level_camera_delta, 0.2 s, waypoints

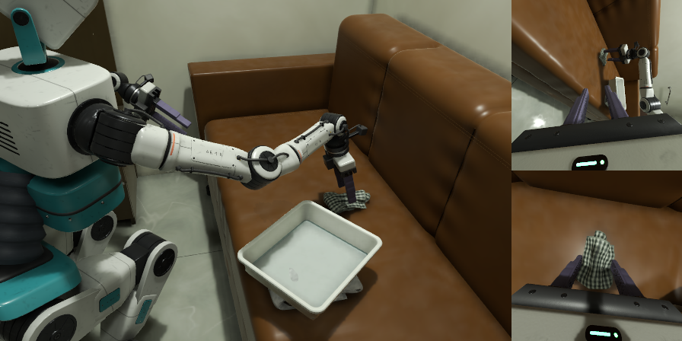R 297 783 988, 30 95 7, 22 0 -98, 70. L -217 632 1104, 83 46 -31, 39 -88 -27, 40. Camera 1236, 1 58 81, 100 -1 0

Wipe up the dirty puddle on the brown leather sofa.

R494465503500500500500 L500500500
